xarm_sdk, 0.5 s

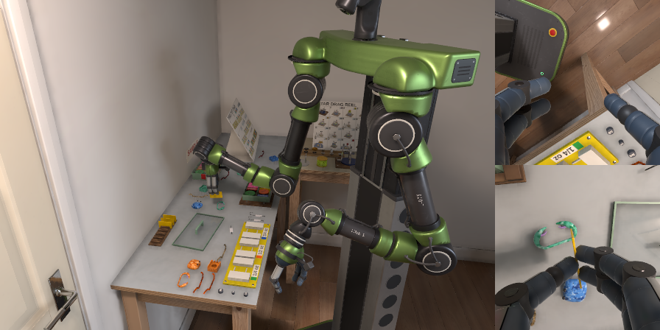R 359 -495 95, -4 9 -100, 51 86 6, 0, tips 0 -8 144, 12 6 146, -12 7 146. L 303 139 97, 0 0 -100, 97 25 0, 52, tips 0 35 145, 12 -34 147, -12 -34 147. Base. Camera 701 913 893, -30 -86 -42, -94 33 -1
right.set_servo_cartesian([358.5, -494.9, 94.6, 176.6, -4.4, 149.8])
right.set_gripper_position(0)
right.move_thumb(0.0, -7.6, 144.3)
right.move_index(11.5, 5.9, 146.0)
right.move_middle(-11.5, 7.0, 146.1)
left.set_servo_cartesian([302.9, 139.4, 97.3, -180.0, 0.1, 104.5])
left.set_gripper_position(354)
left.move_thumb(0.0, 35.4, 145.4)
left.move_index(11.5, -34.2, 146.6)
left.move_middle(-11.5, -34.2, 146.6)
base.move(0.0, 0.0, 0.0)

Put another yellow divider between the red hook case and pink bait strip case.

right.set_servo_cartesian([210.5, -553.8, 93.7, 175.3, -7.1, 149.6])
right.move_thumb(0.0, 3.2, 139.5)
right.move_index(11.5, -3.3, 142.1)
right.move_middle(-11.5, -1.2, 142.5)
left.set_servo_cartesian([302.9, 139.5, 97.4, -180.0, 0.1, 104.5])
left.move_thumb(0.0, 35.6, 145.4)
left.move_index(11.5, -33.8, 146.5)
left.move_middle(-11.5, -33.8, 146.6)
base.move(0.1, -0.2, 0.0)
